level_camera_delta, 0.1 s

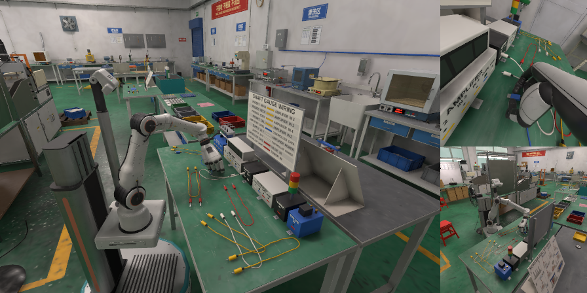R 4 731 1204, 28 96 9, 32 0 -95, 7, tips 24 47 154, 25 85 157, 9 64 90, -15 60 80, -31 59 72. Base. Camera 1554, 0 42 91, 100 0 0

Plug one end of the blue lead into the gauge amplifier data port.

R500500500500500500504t500497500i499503500m500497511r501496507l501497508
